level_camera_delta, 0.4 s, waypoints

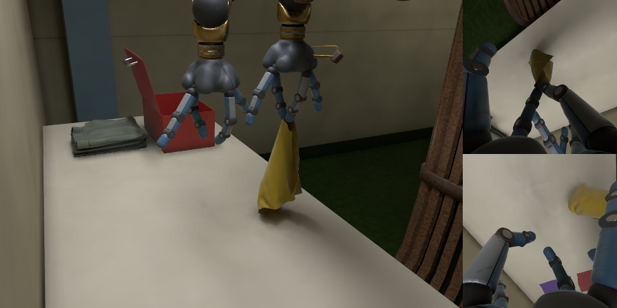R -42 311 880, 0 100 0, 72 0 -70, 30, tips 0 -25 179, 146 0 157, 0 25 179, -143 0 160. L 144 276 956, 0 100 0, 59 0 -81, 0, tips 0 11 183, 115 0 177, -1 -7 182, -116 0 177. Base. Camera 575, 1 38 93, 100 -2 0

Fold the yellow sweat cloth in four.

R500500500500500500499t500500500i500500500m500500500r496500496 L500500500t500469481i501500500m500535476r500500500 B500500500
